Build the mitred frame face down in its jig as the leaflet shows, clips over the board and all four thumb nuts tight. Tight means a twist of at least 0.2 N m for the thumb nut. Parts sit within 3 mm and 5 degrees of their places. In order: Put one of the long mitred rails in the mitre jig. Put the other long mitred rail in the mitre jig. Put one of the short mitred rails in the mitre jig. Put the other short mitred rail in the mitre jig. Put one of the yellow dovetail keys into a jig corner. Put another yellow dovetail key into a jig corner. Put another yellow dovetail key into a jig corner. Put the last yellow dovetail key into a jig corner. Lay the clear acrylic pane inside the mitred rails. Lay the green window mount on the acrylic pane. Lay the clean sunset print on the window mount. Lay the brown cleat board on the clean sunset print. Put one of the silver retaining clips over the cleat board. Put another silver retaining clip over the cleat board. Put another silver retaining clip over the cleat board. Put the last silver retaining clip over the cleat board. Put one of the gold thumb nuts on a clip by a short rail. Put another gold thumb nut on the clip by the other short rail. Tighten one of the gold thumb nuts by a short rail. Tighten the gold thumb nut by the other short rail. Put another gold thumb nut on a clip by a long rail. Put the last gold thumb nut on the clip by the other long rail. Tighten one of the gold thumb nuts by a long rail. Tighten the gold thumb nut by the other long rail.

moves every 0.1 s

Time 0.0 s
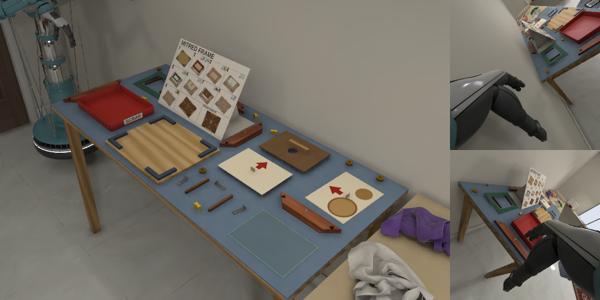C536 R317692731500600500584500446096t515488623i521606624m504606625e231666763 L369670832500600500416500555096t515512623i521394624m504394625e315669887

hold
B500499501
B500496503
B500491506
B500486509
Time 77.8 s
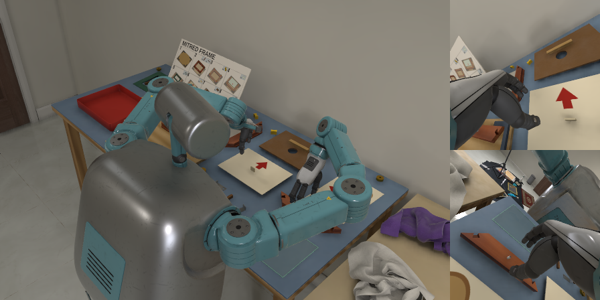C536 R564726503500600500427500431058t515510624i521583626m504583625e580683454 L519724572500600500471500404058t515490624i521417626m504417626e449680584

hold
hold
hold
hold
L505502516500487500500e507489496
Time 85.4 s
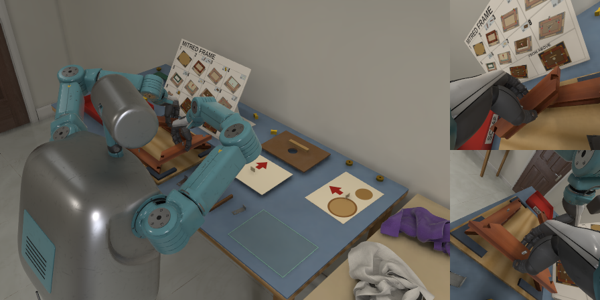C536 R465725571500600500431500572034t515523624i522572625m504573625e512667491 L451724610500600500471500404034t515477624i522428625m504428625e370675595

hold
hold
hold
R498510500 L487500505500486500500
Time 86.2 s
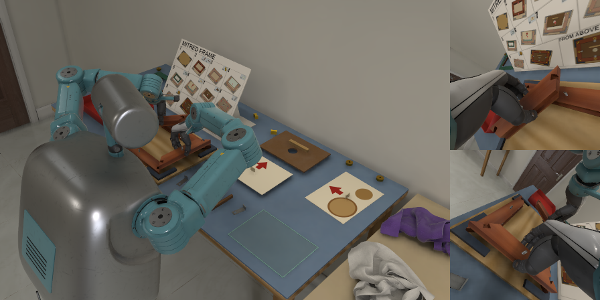C536 R463730571500600500431500572034t515523624i522572625m504573625e513671492 L439724615501600500514500401034t515477624i522428625m504428625e369675595

L466502513500464501500e499500500
L468503512500465501500e501499500
L473505511500468500500e502495500
L480513508500477500500e501498500
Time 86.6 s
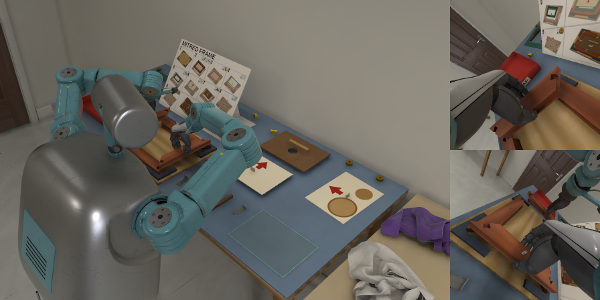C536 R463730571500600500431500572034t515523624i522572625m504573625e513671492 L426725620501600500559500420034t515477624i522428625m504428625e368675595

L486518505500488501500
L492514502
hold
hold
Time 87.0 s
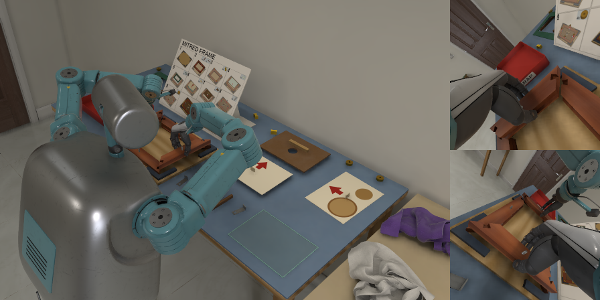C536 R463730571500600500431500572034t515523624i522572625m504573625e513671492 L422731622500600500568500426034t515477624i522428625m504428625e367676595

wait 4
L501500500
hold
Lt501478494i498515496m501509497
hold
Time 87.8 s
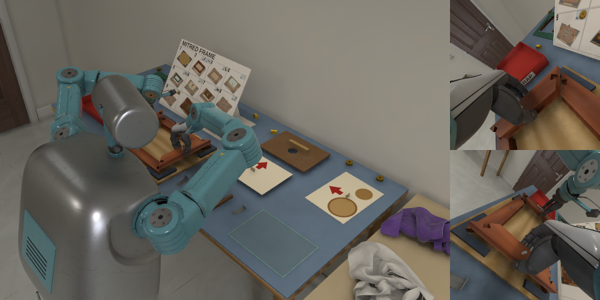C536 R463730571500600500431500572034t515523624i522572625m504573625e513671492 L422731621500600500568500426034t515477624i521428625m504428625e368676595

hold
R501503498499500500500 L499502501499500500500
R502506497 L498505503498500501500
R502507498e503508500 L498506503498499501500
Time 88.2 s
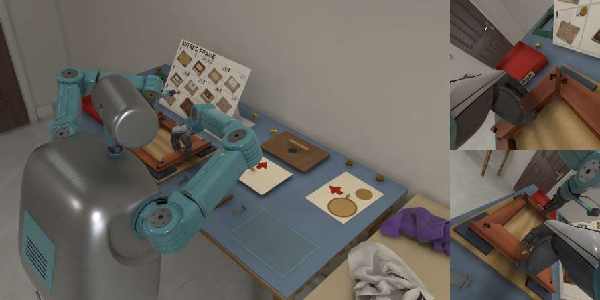C536 R464732570500600499431500572034t515523624i522572625m504573625e514672492 L421732622499600498568499426034t515477624i520428625m505428625e368677595

R501506500500500499500e502510501 L500506501
R499503503e500510502 L502504497
R497502504e498509504 L502502495
R496501503e499507502 L503501497
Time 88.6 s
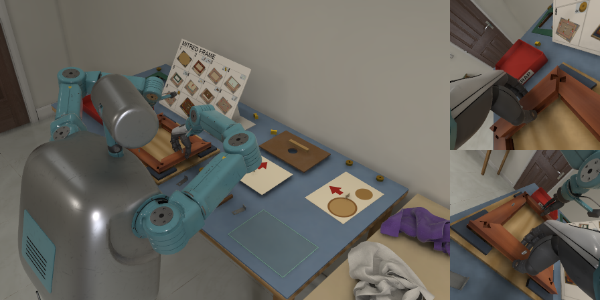C536 R463733572501600499431501572034t516522624i521572625m504572625e514676493 L422734622499600498568499427034t515477624i520428625m505427625e368677595

R497501500e500506502 L503501498
R498502500e501507501 L502502498
R499504500e501508501 L502504498
R499505500e501509501 L501506498
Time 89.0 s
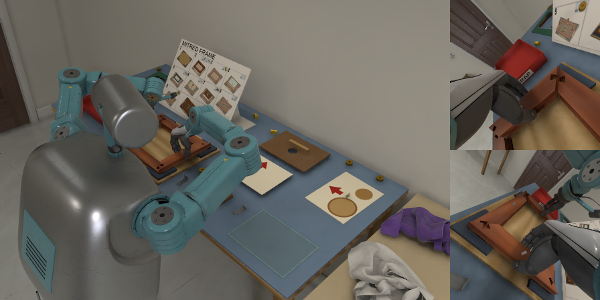C536 R463734571501600499431501572034t516522624i521571625m504572625e514678493 L422734622499600498568500427034t514476624i520427625m505427625e369677595

R499506500e501510501 L501508498
R500508499e502510500 L500509499
R501507498e503510499 L500508500
R502504498e504508498 L499504501
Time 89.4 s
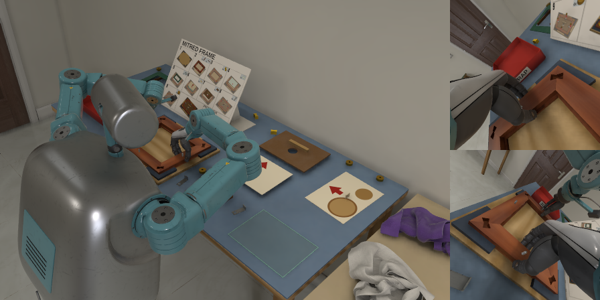C536 R463737571501600500431501572034t516522624i521571625m504572625e515682493 L422737622499600498568499427034t515477624i520427625m505427625e369678595

R502501498e503506498 L499501501
L499500501
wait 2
Rt502517496i499489498m500493498 Lt501484496i500511497m500507498
R502500499t501506499i500496499m500498499 L500499500t500495499i500504499m500502499
Rt500499500i500501500m500501500 Lt500501500i500499500m500499500
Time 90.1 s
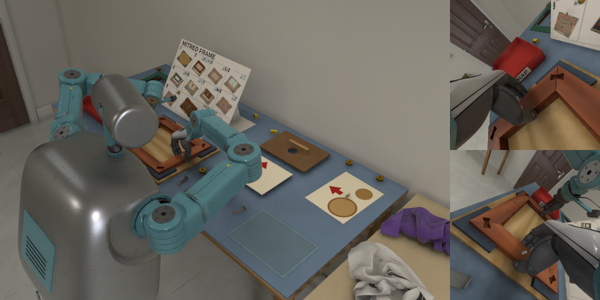C536 R463737571501600500431500572035t516523624i521573626m504573625e516684493 L422737622499600498568499427035t514478624i520428625m505427625e369678595

R501499499t500498500i500501500m500501500 Lt500501500i500498500m500498500
R501499499t500498500i500501500m500501500 L500498500t500501500i500498500m500498500
R501498499t500497500i500501500m500501500 L500497500t500501500i500498500m500498500
R501492500t500494500i500504500m500505500 L500492500t500506500i500495500m500495500
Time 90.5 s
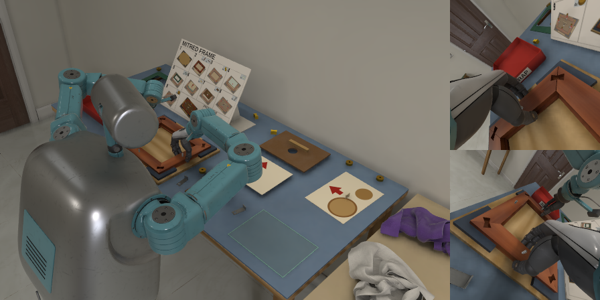C536 R464737571501600500431501572040t516521624i521576626m504576626e516684492 L422737622499600498568499427040t514480624i520425625m505425625e368678595

R500485500t500492500i500507499m500508499 L500486500t501509500i500493500m500494500
R500477500 L500477500t501507500i501495500
R499474500i500503500m500502500 L500472500
R500481500 L500480500
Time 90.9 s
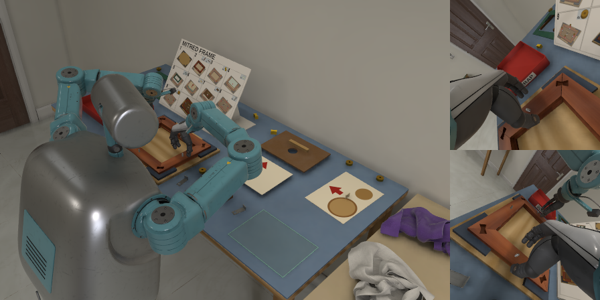C536 R464728571501600500431501572055t516513624i522583625m504583625e516680492 L422728622499600498568499427053t515487624i521419625m504419625e368675595

Ri500499500
Rm500499500 L500500500
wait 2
Li500498501
Lt500506501i499492502m500510497
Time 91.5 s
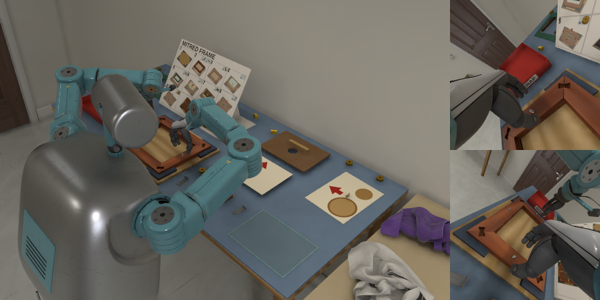C536 R464726571501600500431501572054t516513624i521581625m504582625e516679492 L422726622499600498568499427054t515488624i521418625m504419625e368675594

Lt500515501i497484501m500529480
Lt500521499i495482499m501535461
Lt500518498i495484497m502524457
Lm502510471
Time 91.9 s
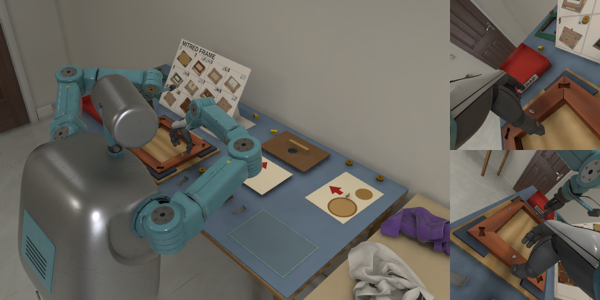C536 R464726571501600500431501572054t516513624i521581625m504582625e516679492 L422726622499600498568499427066t515508624i516398625m506455588e368675594

Lm501501488
Lm500501495
hold
Rt499499501i499501501m500499500
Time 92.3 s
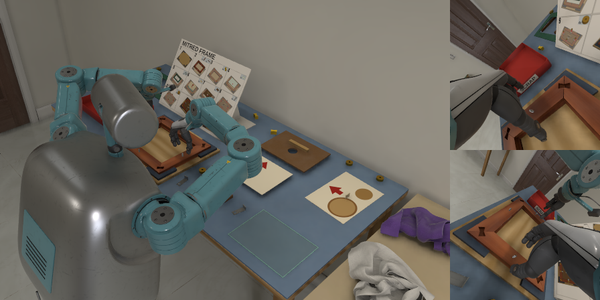C536 R464726571501600500431501572054t516513624i521582625m504582625e516679492 L422726622499600498568499427071t515512623i515395624m506457575e368675594

Rt499494501i498507501m500490497
Rt499485501i496516501m501471480
Rt500480499i495520499m502465461
Rt501481498i496516497m502475456
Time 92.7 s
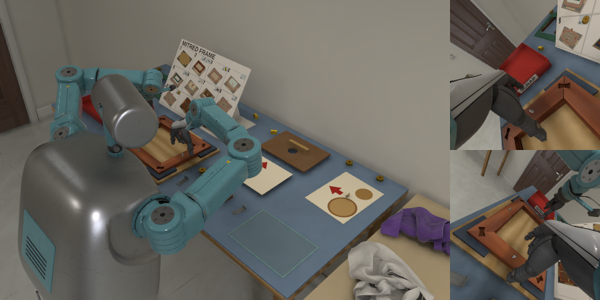C536 R464726571501600500431501572064t515496625i517601625m505548596e516679492 L422726622499600498568499427071t515512623i515395624m506457574e368675594

hold
Rt500495499
Rm500499496
hold
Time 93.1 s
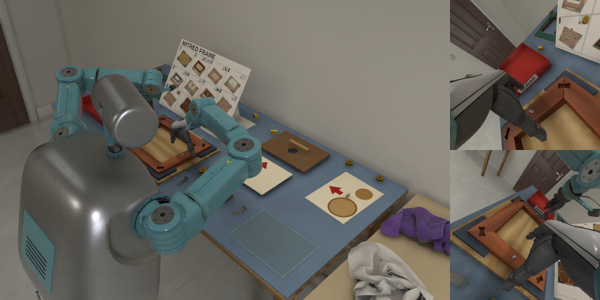C536 R464726571501600500431501572070t515488623i516603625m506543575e516679492 L422726622499600498568499427071t515512623i515395624m506457574e368675594

R497500492500491500500t500505502i500494501 L508499497500508500500t500495501i500505501
R492500477500475500500t500511502i500488501m500500499 L521498492500522500500t500489501i500511501
R488500465500462501500t500511501e505514498 L532498487501533499500t500488501i500513501
R486500459500456501500t500512500i500494499e502513500 L538498484501538499500t500487500
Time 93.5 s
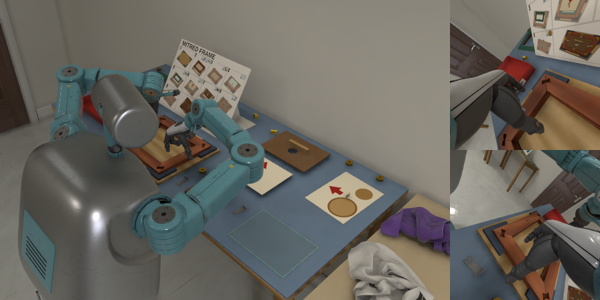C536 R460726560500600500409500541053t515499626i516590626m506543574e517683491 L431726618499600499540499408053t515501624i515408626m506457574e369674595

R485500458500454500500t500507499i500494499e497512504 L539497484501540499500t500488500i500509499
R485500457499453500500t500506499i500491500e493503506 L540497484500541499500t500488500i500511500
R485500457499452500500t500509500i500490500e490495508 L536497485500538498500t500487500i500512500
R484500457499452500500t500511500i500489500e488490509 L531497487500533498500t500489500i500512500
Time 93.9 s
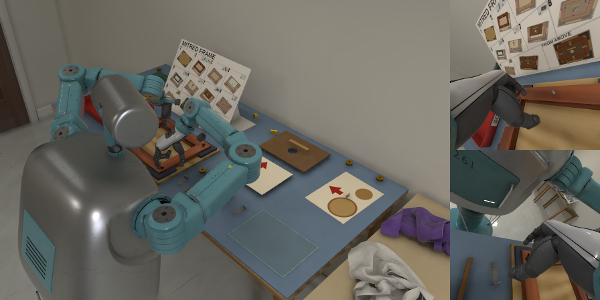C536 R454726543500600501403501475039t515508625i516581626m506543574e515685493 L447724612499600500485500401032t515486624i515421626m506457574e370673595

R484500457499453500500t500510500i500489500e486494511 L521498492500523498500t500490500i500512500
R485500457499453500500t500509500i500488500e485498511 L510499497t500491500i500511500
R486499460499456500500t500509500i500494500e484494510 Lt500491500i500505500
R488500466499463500500t500509500i500494500e485489509 L500500500500500500500t500497500i500504500
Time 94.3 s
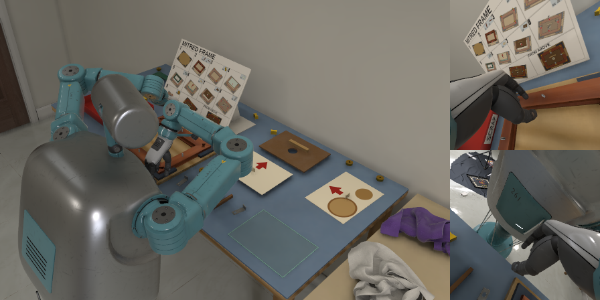C536 R448726526500600500437500422021t515520625i516569626m506543574e510682497 L451724610500600500471500404016t515475625i515431626m506457574e370674595

R491500477499474500500t500499499i500497499e489492506 Lt500497500
R496500489t500505499i500490498m500500499e493496504 Lt500497499i500507499
Rt500502500i500499500m500501500e498499501 Lt500498500i500501500
R500500500500500500500t500504500i499501500
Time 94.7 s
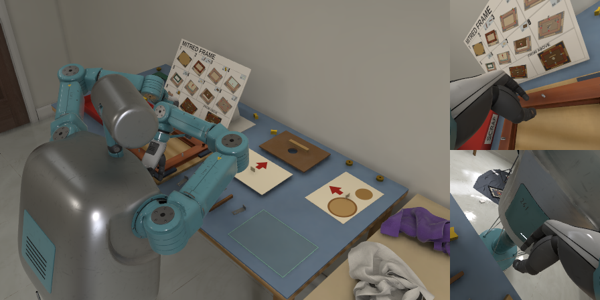C536 R446726521500600500451500413015t515524624i516564625m506544574e507680498 L451724610500600500471500404011t515473624i515435625m506457574e370674595

Rt500504500m500500501
Rt500506499i500494499m500500499 B501500499
Rt500501500i500499500m500499500 B503500491
Rt500506499i501494499m500500499 B507501476
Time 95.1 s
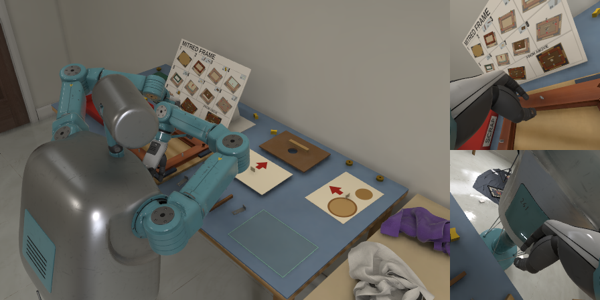C536 R448726521500600500449500414010t515528624i515563625m506543574e508680498 L454724610500600500469500405012t515473624i516434626m506457574e372674595

R501501500t500499501i500504501m500500501 B512502460
B516502446
B519503437
Rt500499500 B520503433
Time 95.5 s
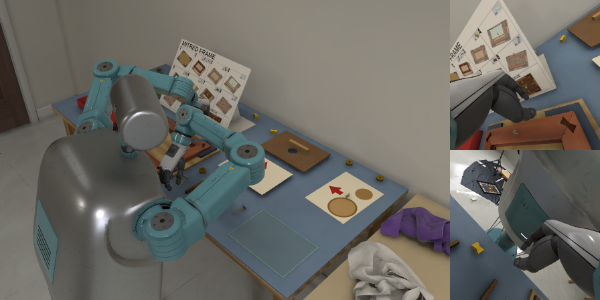C536 R463726518500600500435500424012t515527625i516566626m506544574e517680486 L485724605500600500454500411012t515473624i516434626m506457574e398674603

B520503434
B518503440
B515502450
B511502464
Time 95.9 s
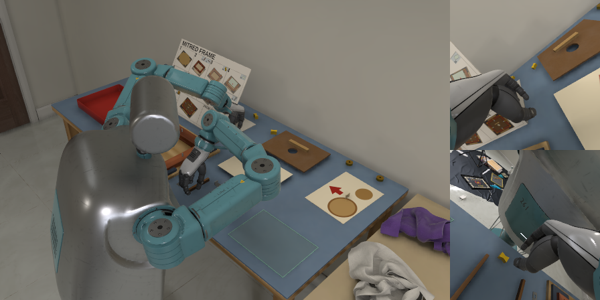C536 R478726513500600500423500436012t515527624i516566626m506544575e526680471 L514724594500600500439500421012t515473624i516434626m506457574e430674608

B506501481
hold
hold
hold
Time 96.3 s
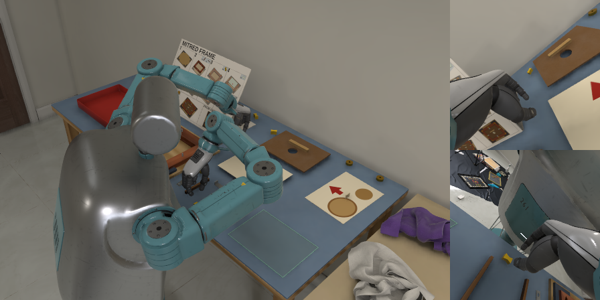C536 R479726512500600500422500437012t515527624i516566626m506544575e528680468 L517724593500600500438500422012t515473624i516434626m506457574e436674608

hold
hold
hold
L515502512500493500500
L531503525500486500500
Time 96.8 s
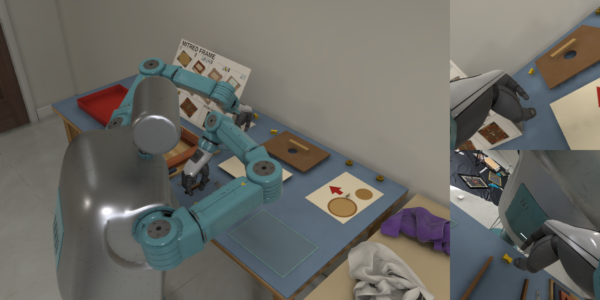C536 R479726512500600500422500437012t515527624i516566626m506544575e527680468 L521725596500600500443500418012t515473624i516434626m506457574e438674608

L543505534500481500500
L546505537500479500500e546496483
L547505538500479500500
L547504538501479499500
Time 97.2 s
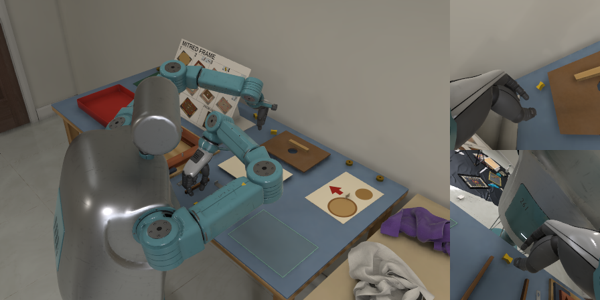C536 R480726512500600500422500437012t515527624i516566626m506544575e528680468 L539727612499600499469499405012t515473624i516434626m506457574e457673601

L542504533501482499500
L534504527501485499500
L520502516501491499500
hold
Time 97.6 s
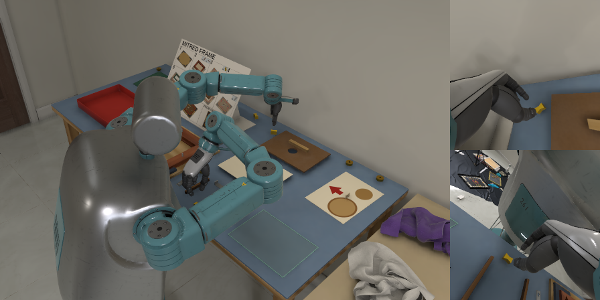C536 R480726512500600500422500437012t515527624i516566626m506544575e528680468 L551728621500600499486499401012t515473624i516434626m506457574e474677591

hold
hold
hold
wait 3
L499500501
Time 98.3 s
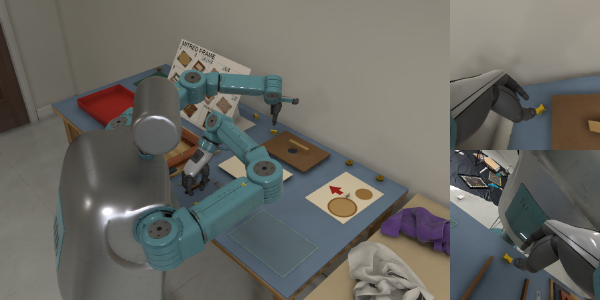C536 R480726512500600500422500437012t515527624i516566626m506544575e528680468 L551728621500600500486500401012t515473624i516434626m506457574e474677590

hold
hold
hold
R501516498 L500515500
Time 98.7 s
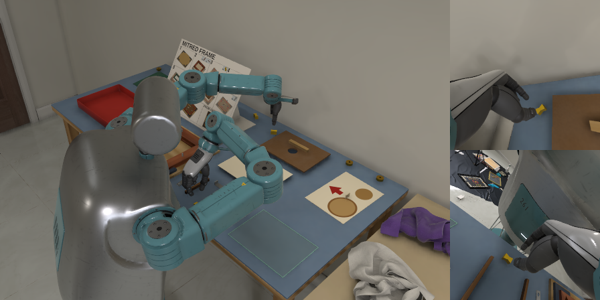C536 R480726512500600500422500437012t515527624i516566626m506544575e528680468 L551728621500600500486500401012t515473624i516434626m506457574e473677591

R501532497500501500500t500503500i500496500 L500529499500499500500t500497500i500503500
R501535497t500506500i500494500e503517497 L500533500t500495500i500505500e503511500
R500528498i500494500 L500525500t500495500i500506500e503507499
R500516499t500505500i501494500 L500513500500500500500t500495500i500506500e501505499
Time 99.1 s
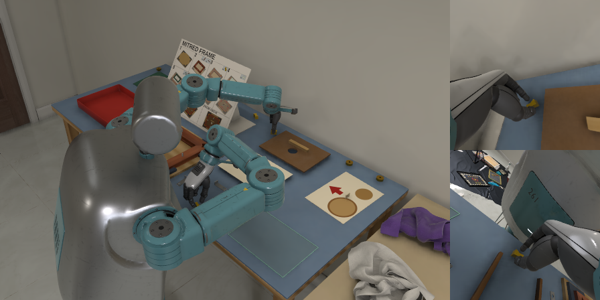C536 R480739511500600500422500438005t515532625i516561626m506544575e529687467 L550739621500600500487500401006t515469625i516438626m506457574e474681591

R500506500t500505500 Lt500495500i501506500
Rt500501499i500497499 Lt500495500
Rt500505499i500493498m500500499 Lt500496499i501505499
Rt500509497i501489496m500500497 Lt500492497i501509497m500500498
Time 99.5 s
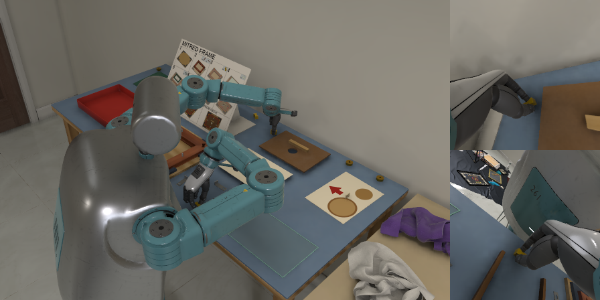C536 R480740511500600500422500438000t515535624i516556625m506544574e529688467 L550740621500600500487500401000t515464625i516443626m506457574e475682591

Rt500508498i501493498 Lt500491497i501510496m500500497
Rm500500497 Lt501492497m500500497
Rt501507498i501494498m500500497 Lt501491498i501509497m500500497
Ri501493498m500500497 Lt501491497m500500497
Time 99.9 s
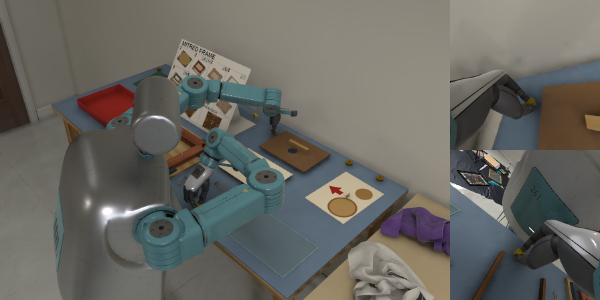C536 R480740511500600500422500438000t515536624i516555625m506544571e529688467 L551740621500600500487500401000t515464624i516445625m506457571e475682591

Rm500500497 Lm500500497
Rt501507498m500500497 Lt501491497i502510497m500500497
R500497500t501508497i501492497m500500497 L500497500t501490497i502511496m500500497
R500493500m500500497 L500493500m500500497
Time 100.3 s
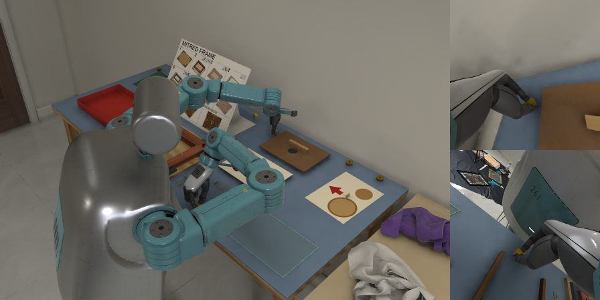C536 R480740511500600500422500438000t515536624i516555625m506544567e529687467 L551740621500600500487500401000t515463624i516445626m506456567e475682591

R502482499m500500497 L499481498m500500497
R504467499t501509497m500500497 L497466495m500500497
R517463495500508500500i501492497m500501498e508479485 L490462483500501500500t502489496m500499498
R537474489499522500500m500501498e520484463 L480474464500504500500t502488496m500499498
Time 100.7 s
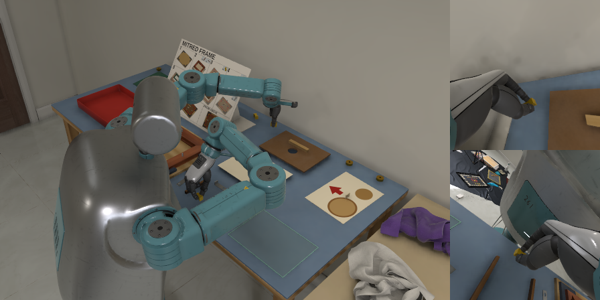C536 R483729510500600500419500441000t515536624i516555625m506544564e530682465 L549728618500600500487500401000t515464624i516445625m506456564e472676592

R552487484499532501500t501510497i502490496e527494446 L473488450501506500500i502511496
R558496483500535502500t501511497e525501442 L469496444501506500500i502512495
R559499483500534502500t501512496i502489496e519503443 L467500443501506501500
R560500482499534501500e513503447 L468500443501506501500
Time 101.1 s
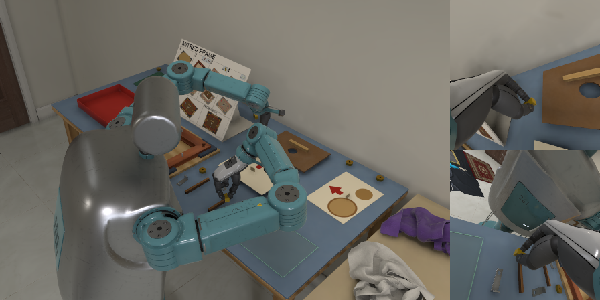C536 R506725503498600500401498485000t515536624i517555625m506545562e540681442 L537725596501600502478502402000t515463624i517445625m506455563e463671597

R560500482499534501500e508502450 L469500443500506501500
R560500482500534501500e505503455 L468501443500506501500
R554500484500530501500e501502460 L468501443500506501500e506488492
R544500486500524501500e500502472 L468500443501506500500e510478485
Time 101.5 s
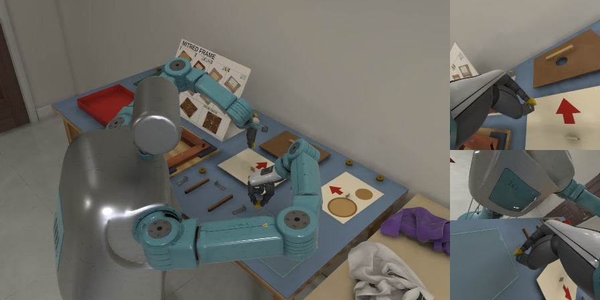C536 R530725496496600501405496532000t515537624i516555625m506545562e542682423 L524725573502600503469504405000t515463624i517445625m506455563e463668596

R529500491500516500500e499500482 L471500449501505500500e512471479
R513500496500508499500 L476501459500504501500e512478480
L484501473e509489487
L493501487499501501500e505497494
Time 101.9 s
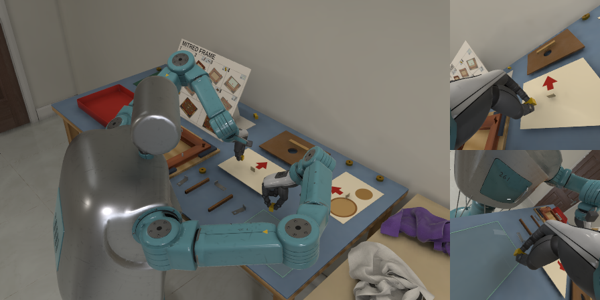C536 R537725494496600502411496546000t515537624i516555625m506545562e542682418 L514725555502600505464505407000t515463624i517445625m506455563e467659589

L498501496e502500498
R500500500 Le500500500
hold
hold
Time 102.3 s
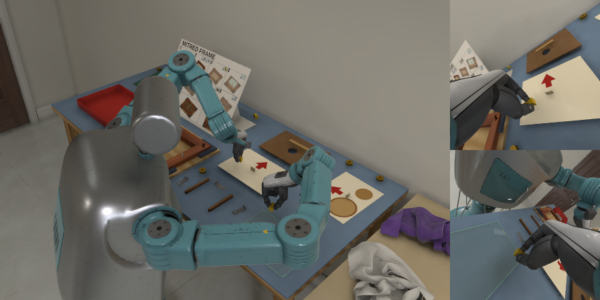C536 R537725494496600502411496546000t515537624i516555625m506545562e542682418 L514725554502600504463504407000t515463624i517445625m506455563e467659589

hold
hold
L501501500
hold
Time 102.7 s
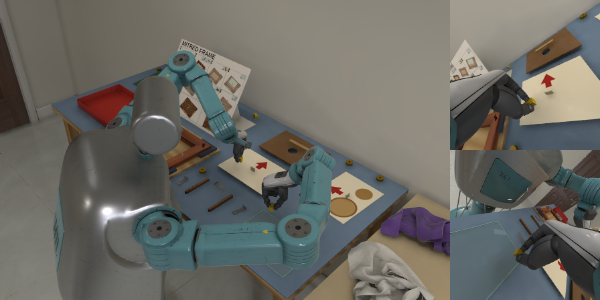C536 R537725494496600502411496546000t515537624i516555625m506545562e542682418 L514725554502600504463504407000t515463624i517445625m506455563e467659589

hold
hold
B500501501
B499507506
B498518516
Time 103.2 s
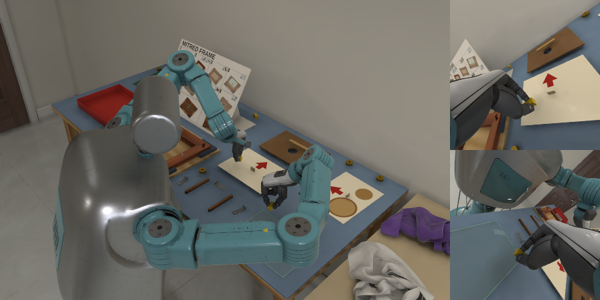C536 R536725497496600502411496545000t515537624i516555625m506545562e542682420 L512725557501600504464504407000t515463624i517445625m506455563e466659590

R499500502500500500500 B497531528
B496543538
B495553546
B493559551
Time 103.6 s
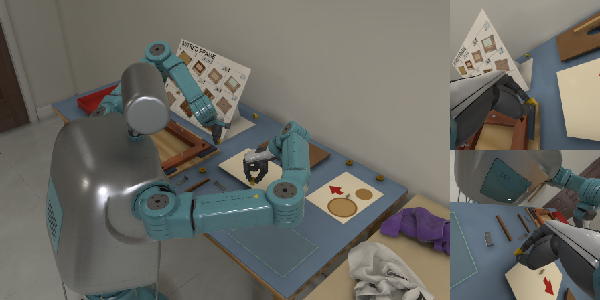C536 R522726529496600502406495533000t515537624i516555625m506545562e538682449 L491726586501600504476504403000t515463624i517445625m506455563e445659610

Rt502511497 B493562554
B493561554
B493558552
B493553547
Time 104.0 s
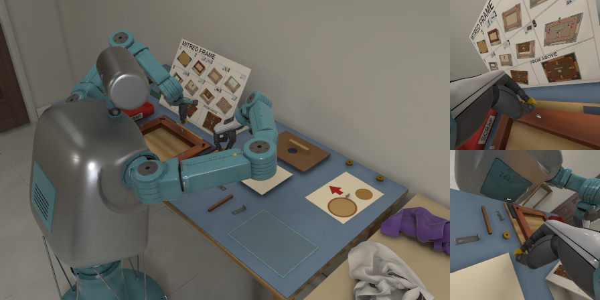C536 R497725569496600501402496518000t515537624i516555625m506545562e526682493 L457726620501600504492504400000t515463624i517445625m506455563e407659637

L500499499 B495545540
B497535531
B498522520
B499509509
